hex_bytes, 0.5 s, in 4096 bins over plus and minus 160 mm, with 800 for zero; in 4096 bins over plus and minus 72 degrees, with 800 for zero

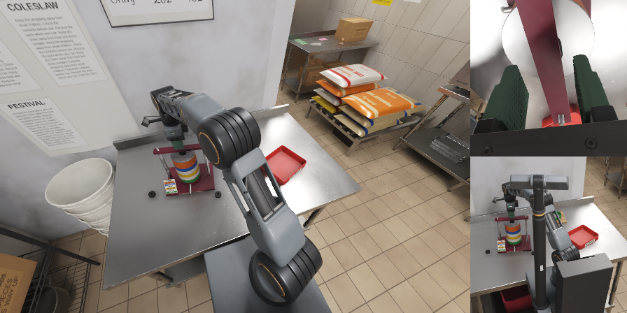R -224 482 508, -1 100 0, -15 0 99, 44. Base. Head -18 48. Camera 747, 0 75 66, 100 0 0

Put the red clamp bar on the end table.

7FF7FC9478008007F888A800800800800800
